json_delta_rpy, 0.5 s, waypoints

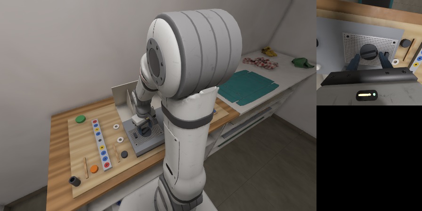R 388 -26 102, 1 0 -100, -23 97 -1, 58. Base. Camera -3 110 660, 64 -35 -69, -48 -88 0

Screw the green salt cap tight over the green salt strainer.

{"arm": {"position": {"x": 31.2, "y": 58.3, "z": 21.0}, "rotation": {"roll": 0.1, "pitch": 0.3, "yaw": 13.6}, "grip": 0.67}, "base": {"forward": -0.2, "left": -0.1, "turn_left": 0.0}}
